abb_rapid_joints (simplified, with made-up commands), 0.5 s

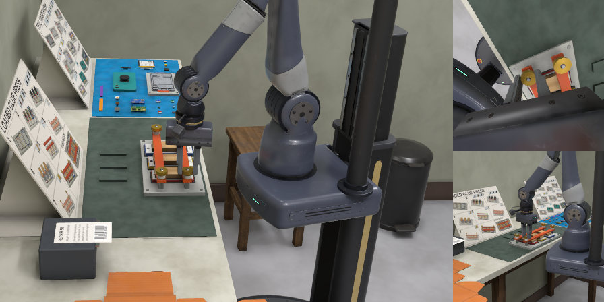R joints 2 18 124 1 39 108, 326 -8 66, -1 1 -100, 94 -35 -1, 27. Torso joints 513. Base. Camera 871 1488 900, -36 -82 -44, -93 36 7
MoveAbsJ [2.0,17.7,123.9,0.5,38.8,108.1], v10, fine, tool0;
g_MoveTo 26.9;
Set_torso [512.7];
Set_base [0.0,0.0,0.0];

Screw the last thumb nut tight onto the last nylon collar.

MoveAbsJ [1.6,18.1,123.5,-0.1,39.1,167.2], v10, fine, tool0;
g_MoveTo 36.9;
